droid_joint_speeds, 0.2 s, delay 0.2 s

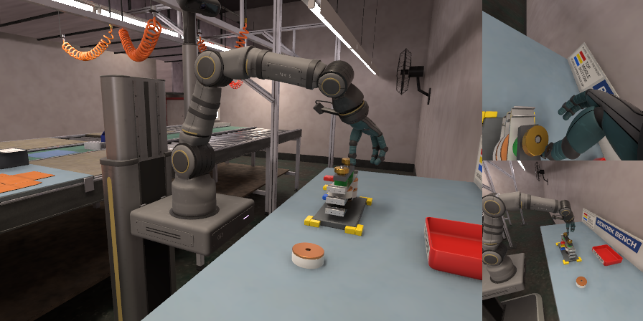R joints 6 11 6 92 31 54 -59, 519 77 122, 0 0 -100, 71 71 0, 50, tips 11 5 104, 17 67 105, 4 68 105. Torso joints 425. Base. Camera 583 -698 258, -45 87 -19, 89 46 0

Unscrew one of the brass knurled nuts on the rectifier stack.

[0.07, -0.33, -0.02, 0.39, 0.11, -0.01, -0.14, 0.47, 0.007, 0.006, 0.003, 0.000, 0.000, 0.000, 0.000, 0.000, 0.000, 0.000, 0.000, 0.000, 0.00]
